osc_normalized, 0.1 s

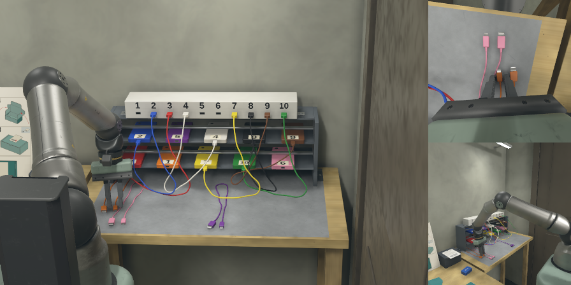R 611 56 18, -21 -5 -98, -21 98 0, 20. Camera -1126 -412 978, 91 9 -40, 9 -100 -3

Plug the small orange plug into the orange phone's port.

[0.000, 0.000, 0.000, 0.000, 0.000, 0.007, 0.64]
